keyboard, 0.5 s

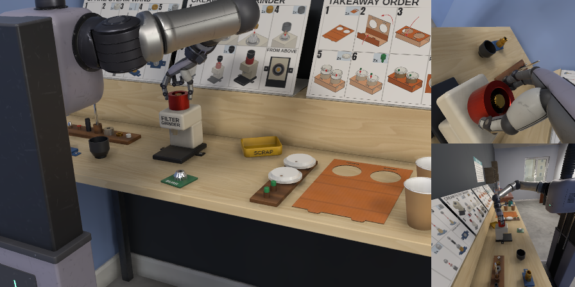R -126 431 1561, 0 100 0, -97 0 26, 52, tips 14 8 105, 20 73 105, 5 73 105, -9 33 53. Base. Camera 603, -2 35 94, 100 5 0

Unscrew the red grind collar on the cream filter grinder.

> a1 w1 q55 x15 thumb -2 0 0 index 1 -1 0 ring 0 1 -3
